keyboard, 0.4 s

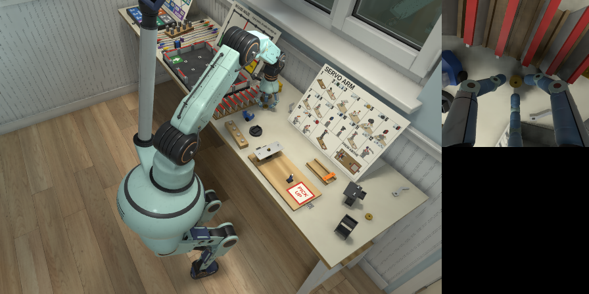R 239 956 1131, -1 100 1, 92 0 39, 37, tips 0 -27 147, 23 13 147, -23 13 146. Base. Camera 1734, 1 75 66, 100 -2 0

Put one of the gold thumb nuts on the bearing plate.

> f12
